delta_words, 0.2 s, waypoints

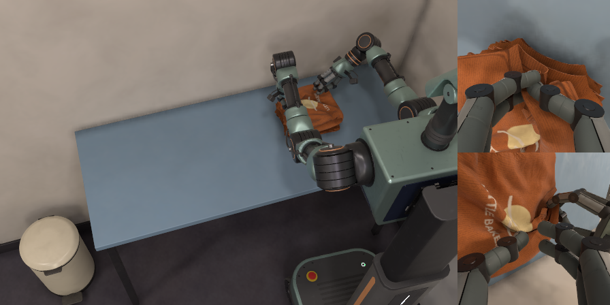R 347 1465 1242, -65 70 -30, -62 -71 -33, 10, tips 0 -14 146, 12 12 147, -12 13 147. L 232 1524 1188, 15 98 -13, -56 19 80, 0, tips 0 1 141, 12 -1 143, -12 -11 146. Base. Camera 1616, 1 84 55, 100 -1 0

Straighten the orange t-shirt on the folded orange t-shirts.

R right 7 down 4 near 18 tipnear 5 tipright 2 open 1t500499501i500500500m500500500 L right 5 near 3 tipnear 1 ccw 2t500487492i500509495m500519491 B500500500
